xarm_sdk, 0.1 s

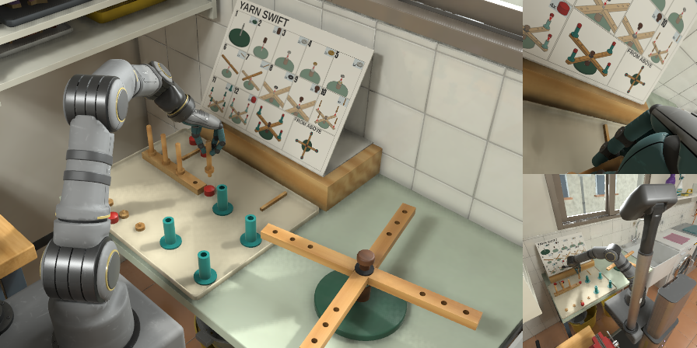R 517 215 133, 0 0 -100, 76 -65 0, 4, tips 12 29 105, 18 45 106, 3 46 105. Base. Camera -265 -717 991, 57 56 -61, 70 -72 0
arm.set_servo_cartesian([517.3, 215.3, 132.8, 179.9, 0.2, 49.5])
arm.set_gripper_position(46)
arm.move_thumb(12.3, 28.8, 104.5)
arm.move_index(17.7, 45.2, 105.8)
arm.move_middle(3.0, 46.4, 105.1)
base.move(0.0, 0.0, 0.0)

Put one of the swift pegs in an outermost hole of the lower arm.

arm.set_servo_cartesian([539.5, 144.7, 155.3, 180.4, 0.2, 48.0])
arm.set_gripper_position(0)
arm.move_thumb(13.6, 37.1, 101.6)
arm.move_index(17.1, 38.9, 102.9)
arm.move_middle(3.3, 43.9, 104.0)
base.move(0.0, -0.1, 0.0)
